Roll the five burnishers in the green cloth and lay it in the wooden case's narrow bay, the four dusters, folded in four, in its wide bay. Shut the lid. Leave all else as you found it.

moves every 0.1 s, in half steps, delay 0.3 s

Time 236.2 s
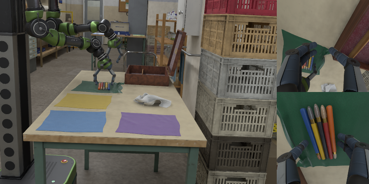C514 R451601702500600500400500502077t500453645i512546646m488547647e366522654 L462575749500600500597500524031t500525646i512476647m488477647e360523760

R506494492t500504500i500495500 L506506475500506500500
R511498488m500496500 L510512461500508500500
R518498483500502500500t500504500i500495500m500495500 L515516446500510500500
R523498480t500502500i500499500m500499500 L520520436500512500500
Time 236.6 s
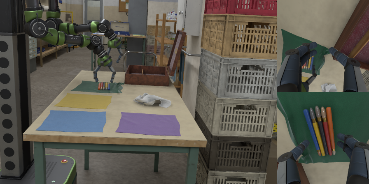C514 R452598701500600500400500502070t500457645i512543646m488544647e365522653 L462575747500600500597500523031t500525646i512476647m488477647e360523760

R528500476t500505500i500496500m500497500 L522524429500514500500
R530500471499502498500t500501500i500499500m500500499 L522528429500516500500
R531500468499504498500t500504500i500497500m500497500 L522530433500514500500
R535500467t500503500i500497500m500497500 L518530441500512500500
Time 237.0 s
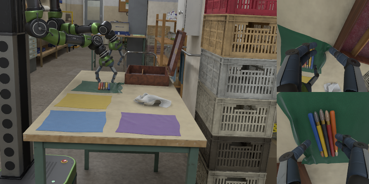C514 R455598698500600500400500503064t500460645i512540646m488541647e367522654 L465579738499600500599501517031t500525646i512476647m488477647e365523759

R537500466t500505500i500495500m500495500 L515532452499510498500
R537500466500504500500t500505500i500495500m500495500 L511534464499510498500
R536500464t500505500i500495500m500495500 L509538471499508498500
R535500467t500505500i500495500m500495500 L509542478500508500500
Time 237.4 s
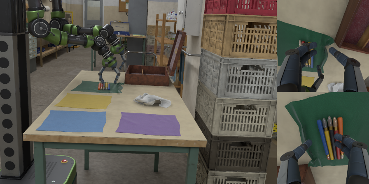C514 R461598693500600500400500504057t500463645i512537647m488538647e369522654 L469584728499600501600501510031t500525646i512476647m488477647e370522756

R533500467499502498500t500505500i500495500m500495500 L508544480
R530500471499504498500t500505500i500495500m500495500 L509544482500506500500
R529500473t500505500i500495500m500495500 L506542485
R524500477t500504500i500495500m500495500 L503536490
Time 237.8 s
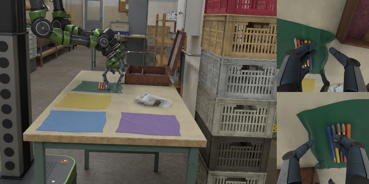C514 R467599688500600500400500506045t500469646i512531647m488532647e372522655 L470590724500600501600500505031t500525646i512476647m488477647e374522755

R518500483i500496500m500495500 L502526493499502498500
Rt500502500i500499500m500498500
R504498494t500506498i500496499m500496499
Rt500501500i500499500m500498500
